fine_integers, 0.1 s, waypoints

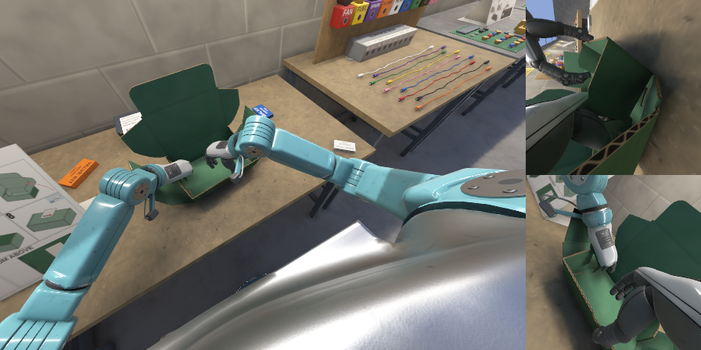R 492 -73 77, 9 5 -100, 84 53 10, 64, tips 14 5 124, 21 84 125, 4 84 125. L 580 56 35, 63 14 -76, -15 99 5, 0, tips 17 -40 124, 20 -53 126, 4 -52 124. Base. Head -28 56. Camera 149 -33 522, 49 -26 -83, -47 -88 0
49158,-7316,7676,14940,27026,1326,6379,1435,544,12433,2097,8418,12537,408,8426,12504,57979,5621,3493,-1676,24347,1284,0,1703,-4019,12385,1982,-5296,12591,413,-5231,12400,0,0,0,-4883,9784

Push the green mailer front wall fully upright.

49320,-7235,7703,14922,27025,1364,5704,1460,1234,12434,2093,8440,12537,405,8494,12502,57822,5634,2487,-1706,24117,1419,0,1796,-6010,11588,1935,-3691,11905,412,-4750,12210,-5,12,6,-4883,9784
